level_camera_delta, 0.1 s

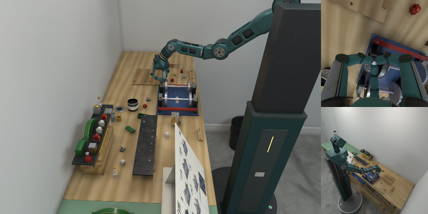R 14 768 1356, 3 100 3, 98 -3 -21, 8, tips 0 -12 136, 10 6 136, -11 6 136. Base. Camera 854, 1 58 82, 100 -1 0

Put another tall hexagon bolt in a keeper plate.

R500503500500500500492t500503498i494496496m506496496 B500500500
